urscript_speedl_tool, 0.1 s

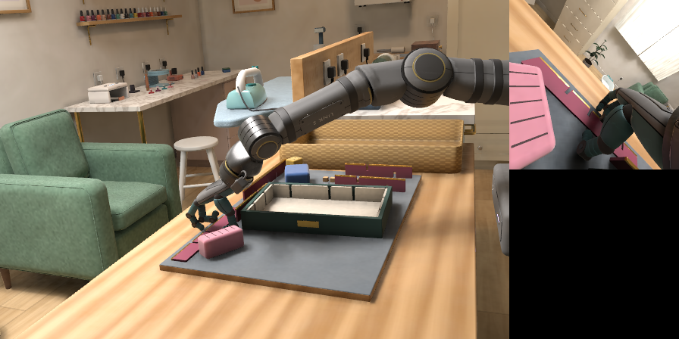R -112 399 929, -1 100 0, -92 -1 40, 25, tips 14 13 90, 13 66 91, 5 36 62. Base. Camera 409, -2 29 96, 100 8 0

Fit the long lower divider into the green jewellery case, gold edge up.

speedl(in_tool([0.000, 0.000, 0.000, 0.00, 0.00, 0.00]), a=5)
rq_move(186)
set_thumb([-0.006, 0.048, -0.006])
set_index([0.001, -0.053, 0.002])
set_middle([0.000, 0.000, 0.000])
set_base([0.000, 0.000, 0.00])
